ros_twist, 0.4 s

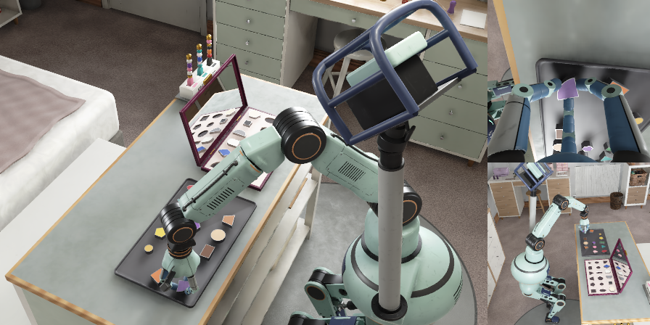R 388 379 22, 0 0 -100, 91 -41 0, 25, tips 0 -21 146, 17 10 146, -18 10 146. Base. Camera -97 1076 1272, 30 -66 -69, -90 -44 2

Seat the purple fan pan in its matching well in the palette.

twist: {linear: {x: 0.002, y: -0.011, z: 0.053}, angular: {x: -0.01, y: -0.02, z: 0.07}}
gripper: {position: 0.010}
thumb: {thumb_x: 0.000, thumb_y: 0.000, thumb_z: 0.000}
index: {index_x: 0.000, index_y: 0.000, index_z: 0.000}
middle: {middle_x: 0.000, middle_y: 0.000, middle_z: 0.000}
cmd_vel: {linear: {x: 0.000, y: 0.000}, angular: {z: 0.000}}
